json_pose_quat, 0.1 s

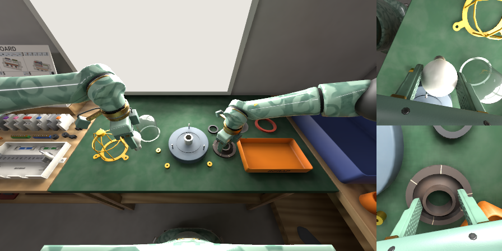R 479 -171 24, 1 -1 -100, 65 -76 1, 60. L 421 197 161, 0 1 -100, 94 34 0, 53. Base. Head 0 49. Camera 162 0 526, 66 0 -75, 0 -100 0
{"right": {"position": [0.479, -0.171, 0.024], "rotation": [0.007, 0.939, 0.344, 0.003], "gripper": 0.060}, "left": {"position": [0.421, 0.197, 0.161], "rotation": [0.002, -0.576, -0.818, -0.002], "gripper": 0.053}, "base": [0.000, 0.000, 0.000], "head": [-0.001, 0.851]}

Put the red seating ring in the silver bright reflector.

{"right": {"position": [0.480, -0.171, 0.037], "rotation": [0.006, 0.940, 0.340, 0.003]}, "left": {"position": [0.422, 0.197, 0.161], "gripper": 0.047}}
